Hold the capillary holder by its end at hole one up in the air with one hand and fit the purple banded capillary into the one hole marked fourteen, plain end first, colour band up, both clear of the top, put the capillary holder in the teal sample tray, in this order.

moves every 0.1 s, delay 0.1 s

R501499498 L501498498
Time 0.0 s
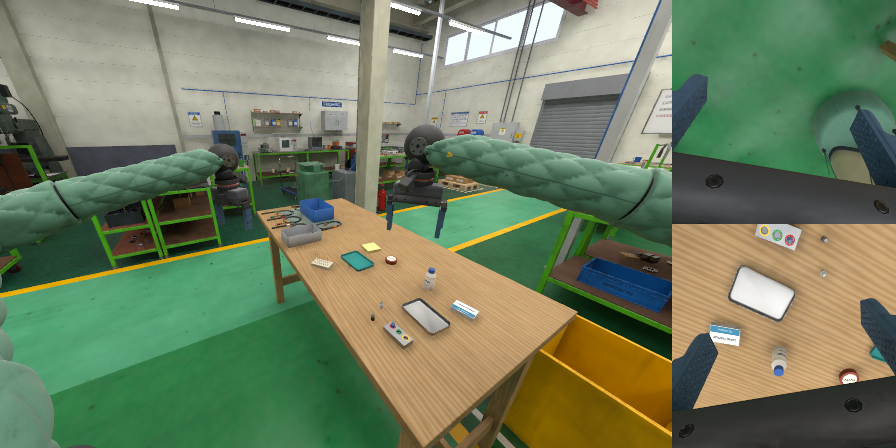C523 R551567385500600500409500542110e643537301 L417579423500600500591500459110e338546326

R501498498500504500500 L505500500501498500500
R501498498500510500500 L512502504502495500500
R500498499500519500500 L521506509503491501500
R501499499500526500500 L530509514504488501500
R501499499501529500500 L537511517505485501500e524487527
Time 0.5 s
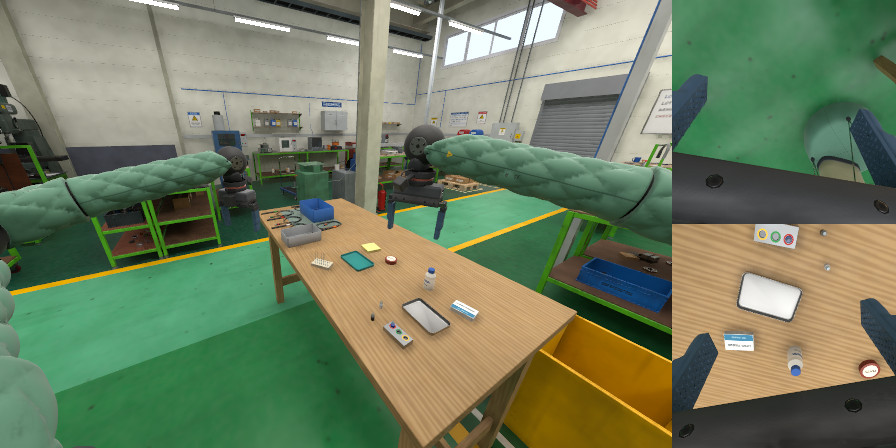C523 R551567385500600499419500559110e643536301 L423581426499600503595502468110e340544329

R501499498501530500500 L540512518506484502500
R500498498500530500500 L540513518507483502500
R500498498500530500500 L541512519507483501500
R500498498500530500500 L541512519507483501500e537482531
R500498498500531500500e496495502 L542513520507482501500e541482532
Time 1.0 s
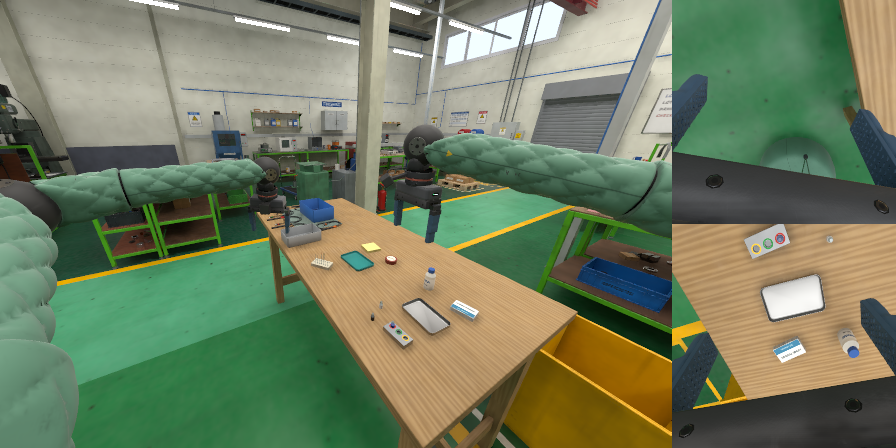C523 R551567385501600500464500593110e643533300 L445589437493599512600507499110e353537342

R501498498501531500500 L542513520507482501500e543485532
R500498498501531500500 L542513519507483501500e545488532
R500499498500531501500 L541512519507483501500e548490532
R500498498500530501500 L541512519507483501500e551491531
R500498498500531500500 L542513519507482501500
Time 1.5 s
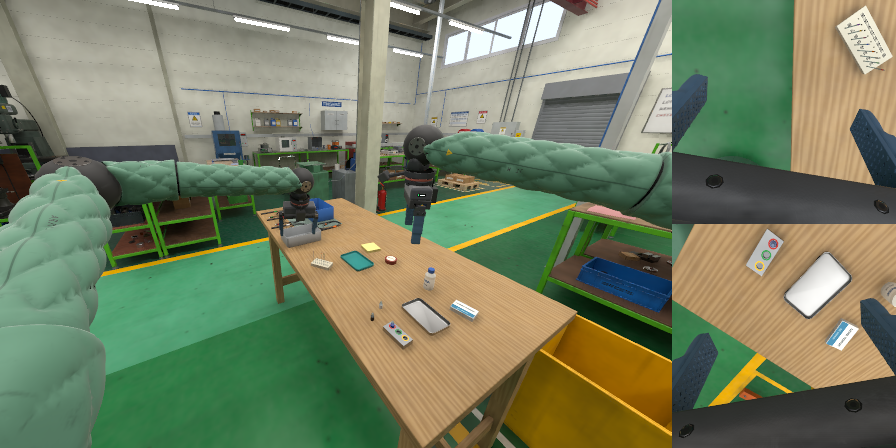C523 R551567384500600500521500598110e642529298 L466598449485597521594508532110e373528356

R501498498500531500500 L542513519507482501500
R500498498500531500500 L542513519506482502466
R500499498500531500500 L542513519506483502500e562501527
R500498498501531500500 L540513518507483501500e561503524
R500497498501531500500 L538513517507483501500e561508522
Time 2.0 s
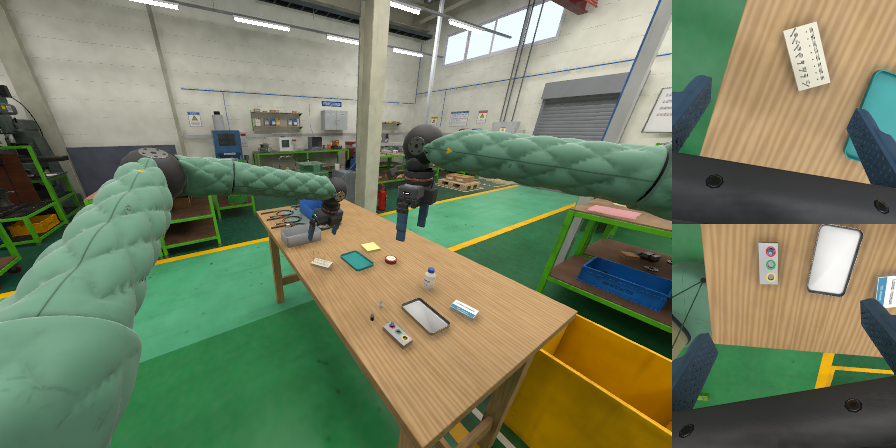C523 R550567384500600499572500570110e642525297 L489606460474593525578505562094e400525370

R500498498500530500500 L533517516506483501500
R500498498500531500500e494494503 L525523514505482501500e549529520
R500498499500531500500 L513529511504482501500e537536517
R500498499500531500500 L502533507502484501500
R500499498500527500500 L497528504501487500500
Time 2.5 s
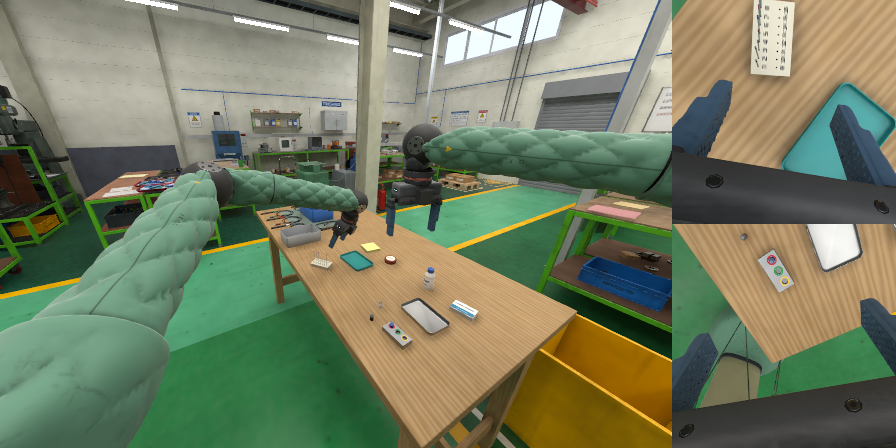C523 R550567384500600500598500519110e640520295 L501619468464591522553500585076e422533378

R500498497500521500500 L496520501501491500500
R501498497501514500500 L497511499501495500500
R501498498 L499503498
R501498498500501500500
L500498499500500500500
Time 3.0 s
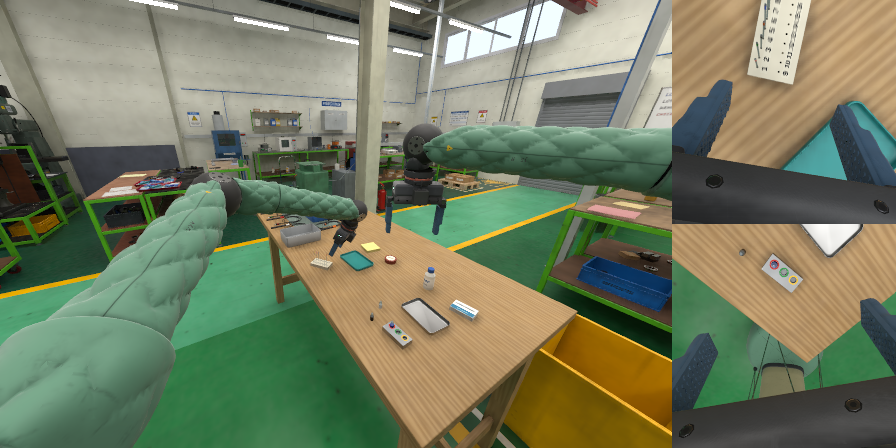C523 R550567384500600500600500492110e640517294 L500627469462591518543500590076e426540380

hold
hold
hold
R501497497 L500496497
hold
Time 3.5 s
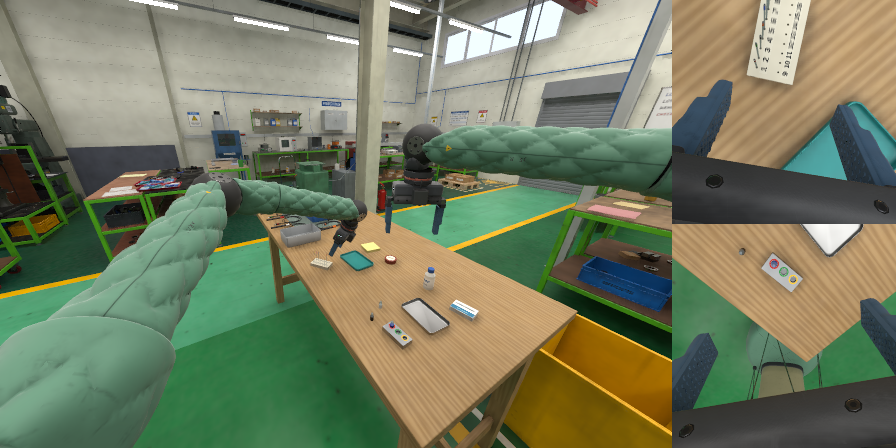C523 R550567384500600500600500492110e640517294 L500628469462591518543500590076e426540380

hold
hold
L498506498
L494515498
L490525498e507517504
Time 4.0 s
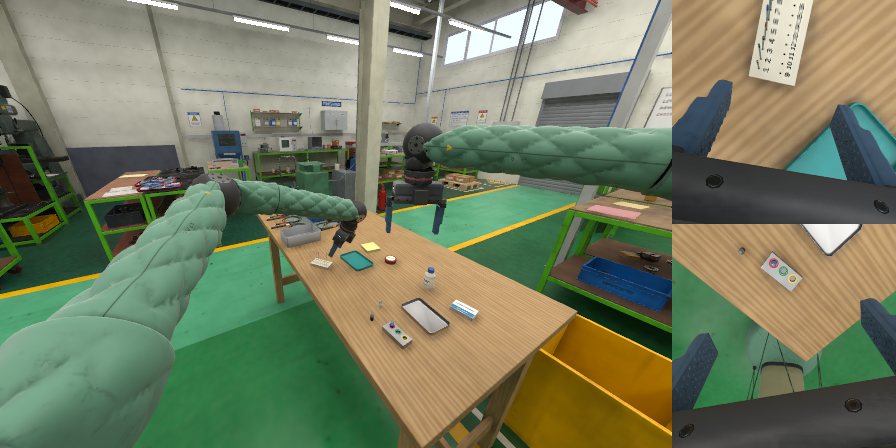C523 R550566384500600500600500492110e640517294 L499629468462591518543500590076e425540380

L488531498
R500498498 L489529498
L491525499
L494518500
L497512500
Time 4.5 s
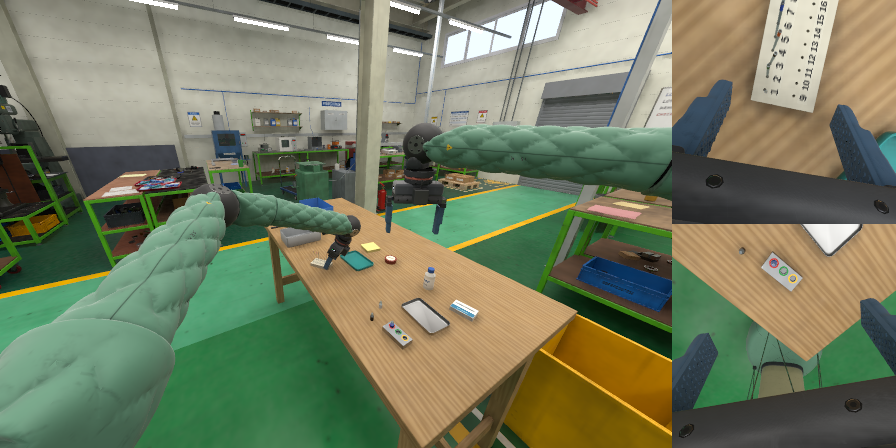C523 R550566384500600500600500492110e640517294 L493645468462591518543500590076e423547381

L499505499
hold
L500498499
L500498499500500500463
hold
hold
